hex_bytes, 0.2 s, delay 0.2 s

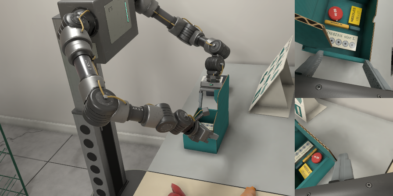R 165 880 1176, 69 64 34, 44 0 -90, 0. L 195 943 1502, -20 86 -46, -91 0 41, 90. Base. Camera 1031, -6 49 87, 99 12 0

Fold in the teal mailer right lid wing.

7B370C7947D07EA821FFF8008008008008008002E1800800800
